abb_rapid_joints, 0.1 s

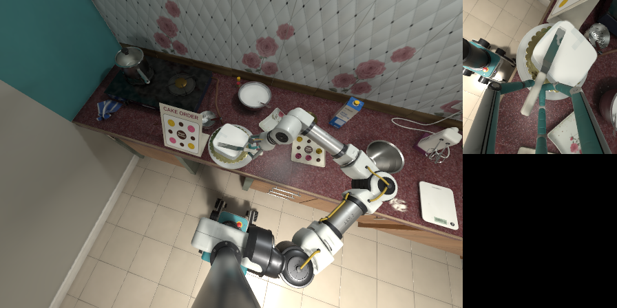R joints 99 39 -82 110 -79 78 -108, 459 27 164, 3 36 -93, 100 -2 2, 11, tips 0 -19 199, 4 8 198, -2 8 198. Torso joints 280. Base. Camera 114 13 959, 34 12 -93, 32 -95 0
MoveAbsJ [99.1,38.8,-81.8,109.5,-78.9,78.4,-107.9], vmax, fine, tool0;
g_MoveTo 11.1;
Set_thumb [0.0,-19.1,199.1];
Set_index [3.8,7.7,198.5];
Set_middle [-2.3,7.8,198.4];
Set_torso [280.2];
Set_base [0.0,0.0,0.0];

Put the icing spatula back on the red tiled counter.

MoveAbsJ [97.5,44.5,-80.6,107.0,-77.4,80.2,-115.8], vmax, fine, tool0;
g_MoveTo 73.6;
Set_thumb [0.0,28.5,176.4];
Set_index [-44.0,-24.9,162.4];
Set_middle [44.1,-25.1,162.3];
Set_base [0.0,0.2,0.0];
